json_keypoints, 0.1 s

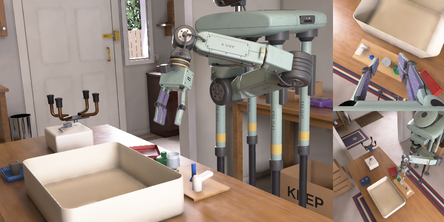R 685 136 173, 43 12 -89, 25 -97 -1, 49. Base. Camera 1446 932 426, -67 -71 -20, -72 69 -5
{"arm": {"points": [633.1, 121.3, 280.8, 676.2, 169.2, 173.9, 693.4, 102.7, 173.1]}, "base": [0.0, 0.0, 0.000]}

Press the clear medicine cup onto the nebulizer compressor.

{"arm": {"points": [640.5, 130.9, 257.4, 686.3, 181.5, 152.9, 706.6, 115.8, 152.6]}, "base": [0.1, 0.0, 0.000]}
